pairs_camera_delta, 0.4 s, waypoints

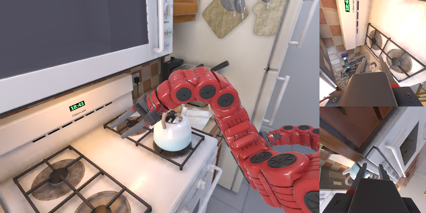R 403 201 852, -94 28 19, 16 87 -47, 35. L -124 73 520, -77 53 35, 63 70 33, 36. Camera 1483, -2 -87 -50

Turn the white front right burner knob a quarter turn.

R: position x=-54 y=+62 z=-42 rotation rx=-13.3 ry=+9.8 rz=+24.5 | L: position x=-50 y=+25 z=-30 rotation rx=+1.5 ry=-1.5 rz=-3.1
